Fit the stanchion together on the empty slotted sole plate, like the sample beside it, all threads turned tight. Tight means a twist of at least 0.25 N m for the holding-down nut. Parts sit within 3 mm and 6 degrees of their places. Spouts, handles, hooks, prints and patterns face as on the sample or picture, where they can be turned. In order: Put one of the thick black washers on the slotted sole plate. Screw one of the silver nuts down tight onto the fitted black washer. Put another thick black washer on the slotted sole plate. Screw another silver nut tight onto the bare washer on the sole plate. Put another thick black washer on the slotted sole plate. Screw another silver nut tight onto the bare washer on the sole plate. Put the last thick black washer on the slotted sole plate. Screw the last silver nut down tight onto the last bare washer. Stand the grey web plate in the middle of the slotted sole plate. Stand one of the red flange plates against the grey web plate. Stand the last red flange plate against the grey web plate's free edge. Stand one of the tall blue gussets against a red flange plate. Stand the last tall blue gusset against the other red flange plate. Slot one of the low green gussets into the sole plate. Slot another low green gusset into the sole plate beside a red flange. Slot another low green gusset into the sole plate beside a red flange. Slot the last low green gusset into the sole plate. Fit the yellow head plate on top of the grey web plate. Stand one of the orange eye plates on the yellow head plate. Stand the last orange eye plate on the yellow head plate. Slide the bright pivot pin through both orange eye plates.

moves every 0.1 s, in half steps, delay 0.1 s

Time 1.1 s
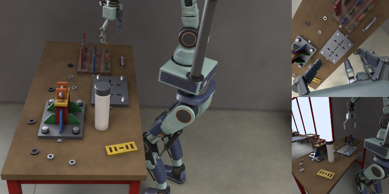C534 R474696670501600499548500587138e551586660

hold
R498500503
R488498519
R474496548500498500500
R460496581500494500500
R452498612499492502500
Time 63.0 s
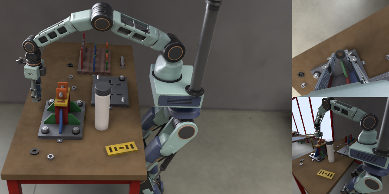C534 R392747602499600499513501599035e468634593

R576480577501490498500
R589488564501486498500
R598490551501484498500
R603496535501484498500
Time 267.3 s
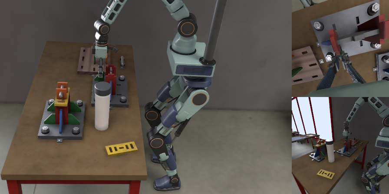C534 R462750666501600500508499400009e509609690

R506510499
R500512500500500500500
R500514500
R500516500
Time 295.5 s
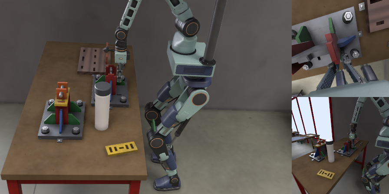C534 R488755668501600501492499600009e520603667

hold
R500502500500500500515
hold
hold
hold
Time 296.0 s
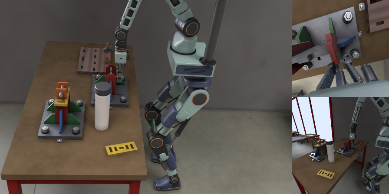C534 R488755668501600501492499600016e520603667

R500496500
R500478500
R503458499500500500536
R506442494500498500500
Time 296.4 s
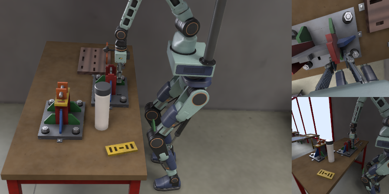C534 R488754668501600501492499600024e521602667

R513438487499494497500
R532454466502480494500e552474486
R553480443502464489500
R560500432505454484500
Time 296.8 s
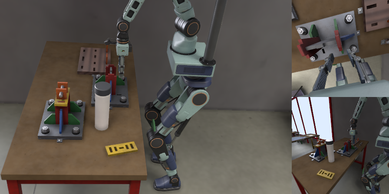C534 R491742665503600501485500599060e532595667

R558512435507450481500
R557518437510446480500
R556520438510446480500
R556522438512444481500
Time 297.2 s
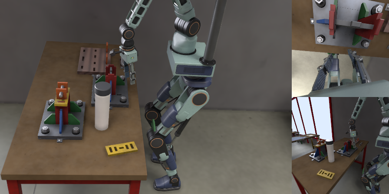C534 R504743651514599509450499587060e534597658

R555524440514444483500
R554524442516446486500
R555524440518444487500
R553522439519444489500
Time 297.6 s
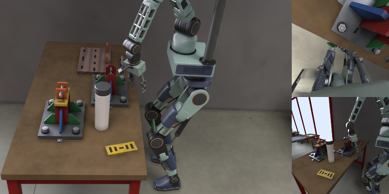C534 R516748638518595527419499559060e535604644

R553522439520446491500
R557526437518446495500
R559526433515448495500
R555524436511456498500
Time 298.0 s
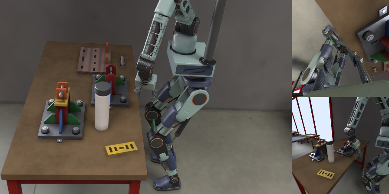C534 R527753625509588547402499520060e542614627

R546520446507468500500e551534454
R532514466502480501500
R520508480500490500500
R506504490
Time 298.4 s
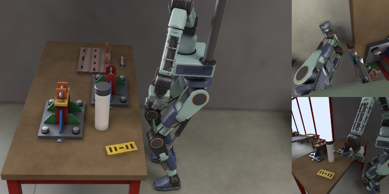C534 R538758613497585553400500494060e552621617

R502502497
R500500500498500499500
hold
hold
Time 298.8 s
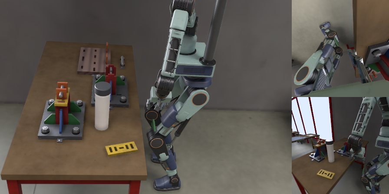C534 R539758612496585553400500493060e553622616

hold
R505520503502500501468
R507542507509498501500
R512566510518496502500
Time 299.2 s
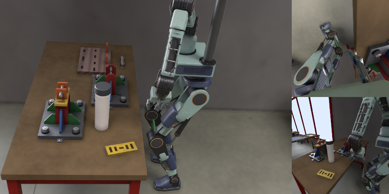C534 R539759612496585553400500493060e553623616

R516580512527494503500
R519592519531492503500
R517592518531492503500
R515592521531492503500
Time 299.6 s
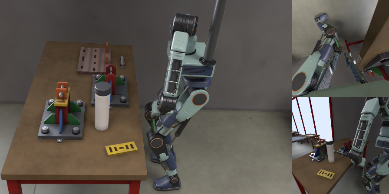C534 R542776615492573568401500488028e555645604

R514594523531492503500
R513592525529492502500
R511588528528492501500
R507578526518494502500
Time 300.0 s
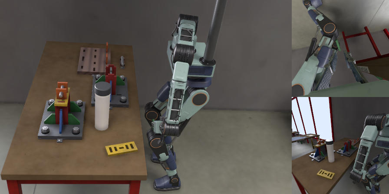C534 R545796620487554583401502483028e560678598

R506564520506498502500
R503542514500500500500
R502526508
R501514503
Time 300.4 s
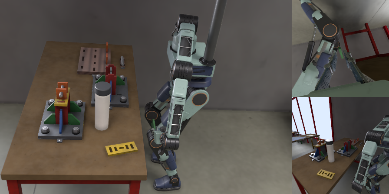C534 R546810625484546587402503481028e562698601

hold
hold
hold
hold
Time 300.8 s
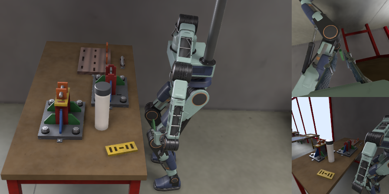C534 R546811625484547587402503481028e562699601

R498506506505498503500
R497512512508498505500
R496518514510498506500
R496516514509498508500
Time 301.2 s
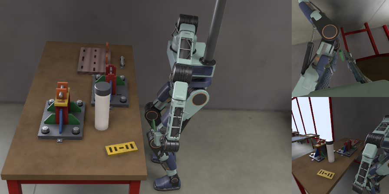C534 R546813627483544588402501480028e563703603

R496514521
R494512525502500501500
R495510518
R498504511
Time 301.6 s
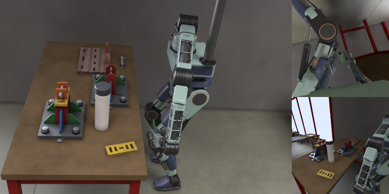C534 R545816631480539590402499479028e564709605

hold
R500500500
hold
R500500500500500500472
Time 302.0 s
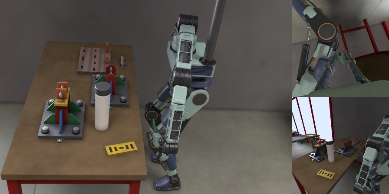C534 R545816632481539590402499479028e564709605

hold
hold
hold
hold
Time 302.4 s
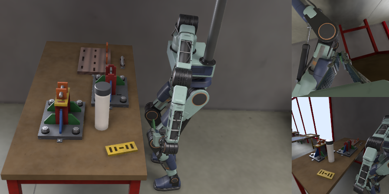C534 R545816632481539590402499479010e564709605

hold
hold
hold
hold
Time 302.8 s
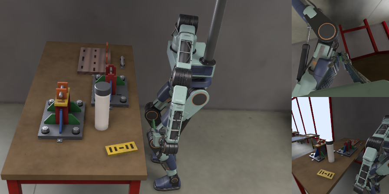C534 R545816632481539590402499479009e564709605

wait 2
Re487500501
Re479502503
R500496496
R501484487
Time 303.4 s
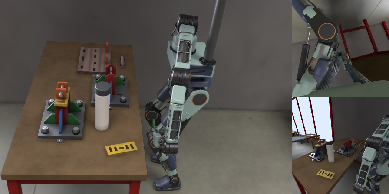C534 R545816632480539590402499479009e562709605

R505472470
R509466449
R511460431500502507500
R512454422496508521500
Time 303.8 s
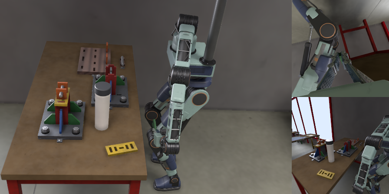C534 R546812625481540590402499479009e562706604

R511448424492516535500
R510444440490520546500
R505442458487520554500
R503442469486520560500
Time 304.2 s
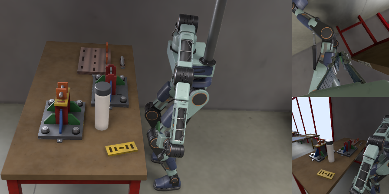C534 R548801610481540589404475490009e566705603

R504440474483522563500
R503436481482520565500
R502436482481518564500
R501436484478518564500
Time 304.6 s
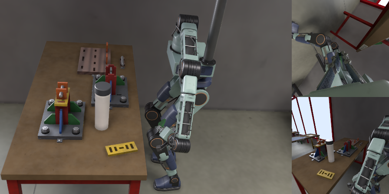C534 R549788604475542587425434510009e571691599

R501434487476516563500
R499434490475514562500
R501434491474512559500
R501434491472510558500
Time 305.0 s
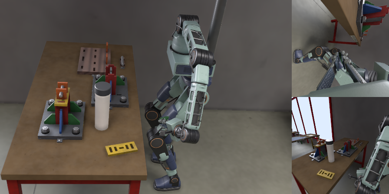C534 R549774601465544583465412532009e582675598

R496434491470508559500
R491434492466506557500
R485434493463504555500e555432526
R480436494459502552500e530426524
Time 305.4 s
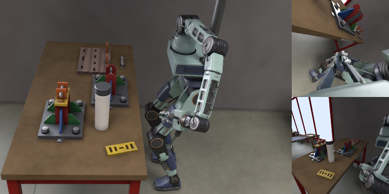C534 R548761599451545575506416554009e595661601

R469442497456500550500e508424521
R459450497452500545500e498426522
R452456500450498541500e492430523
R446466503450496537500e486438522
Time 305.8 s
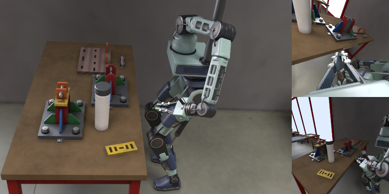C534 R541748598434546559532447578009e599644606

R435480506452496531500e486452517
R418490509459496524500e492470512
R408496515469496516500
R404502517476496511500
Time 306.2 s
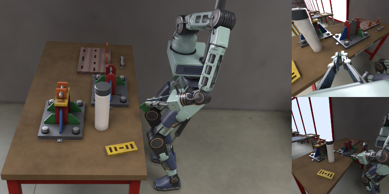C534 R526743600421547539537486592009e597633611

R407508516483498508500e495514492
R420516513e494528484
R442522508
R473524504
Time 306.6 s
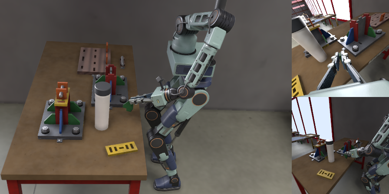C534 R507745603418547532536500593009e596635609

R493518500500498500500
R501508498
hold
hold
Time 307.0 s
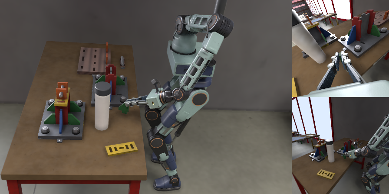C534 R504749604418547531535500594009e595639607

hold
hold
R500508500
R500516500
R500516500
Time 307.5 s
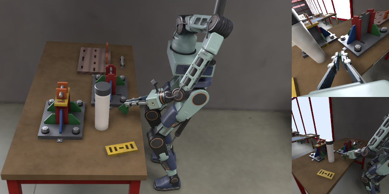C534 R503751604418547531535500594009e595639607

R502512501
R502508501
R500504500
hold
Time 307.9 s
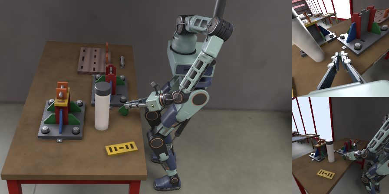C534 R504753604418547531535500594009e595642606

R500500500
hold
hold
R500502500500500500517
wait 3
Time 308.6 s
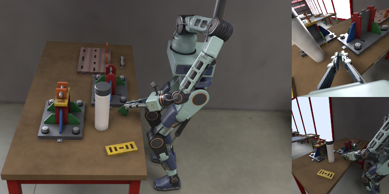C534 R504753604417547531535500594015e595643606

hold
hold
R500494500
R500484500
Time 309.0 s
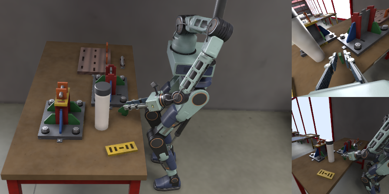C534 R503754604417547531535500594026e595643606

R500474500
R500462500
R500460500505496496500
R500464500515490488500
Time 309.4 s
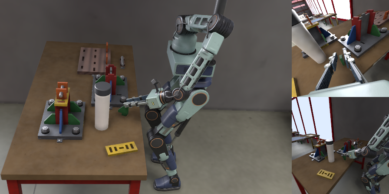C534 R503748604417547531535500594026e595638608

R497472501526484478500
R497478501534476469500
R494484501540466464500
R496488502545460460500
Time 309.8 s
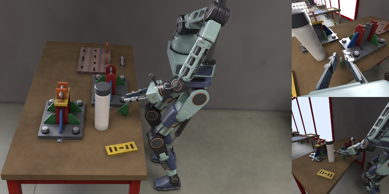C534 R503742604422554530522479595026e588626612

R496492500546454458500
R496494500544450457500
R496496502542448456500
R494498501541446458500
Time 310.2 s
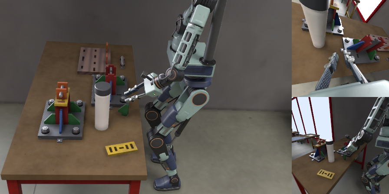C534 R503740604432568525479449583026e574614620

R494498501538444460500
R494498501535440460500
R494498501532438461500
R494498501529436462500
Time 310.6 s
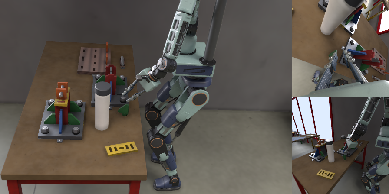C534 R502739604445581520433443548026e560606629

R494498501526434462500
R495498504523432465500
R494502501520430465500
R494502501517428466500
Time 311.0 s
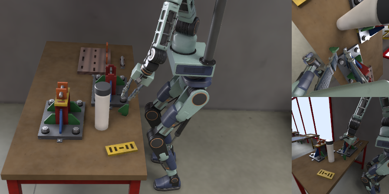C534 R501739604461591514408461499026e547602639

R494504501513428468500
R493506503510428469500
R493508503507428471500
R494510501503430473500
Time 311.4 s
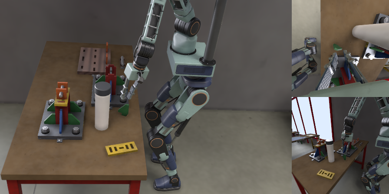C534 R500740604479597508416486447026e533602649

R496510502501434477500
R496512502499442480500
R496516502498452485500
R497518501498466489500
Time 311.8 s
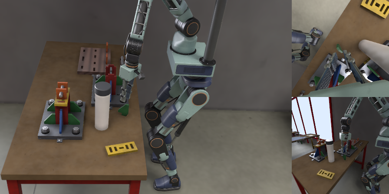C534 R499742605495600502449499414026e520606659

R500514500497478493500
R499508502
R500502500500498500500
hold
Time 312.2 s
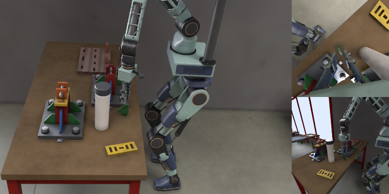C534 R499744605500600499465499406026e515609662

hold
hold
R504510500500498500500
R506520499
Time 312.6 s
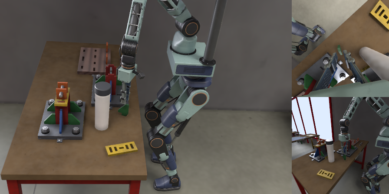C534 R499745605500600500465500406026e515609662

R504532498
R501538498
R500542500
R500540500500498500500
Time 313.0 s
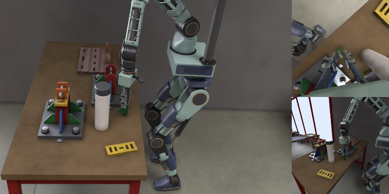C534 R499752605500600500466500406026e513613658

R500526500
R500512500
hold
hold
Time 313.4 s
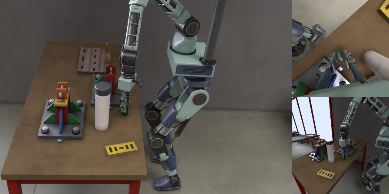C534 R499757605500600500467500406026e511616656

hold
R500500500500500500474
hold
hold
hold
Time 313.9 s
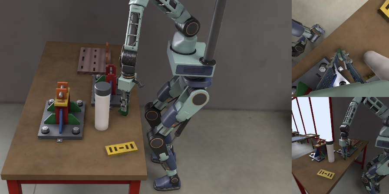C534 R499757605500600500467500406010e511616656

hold
hold
hold
hold
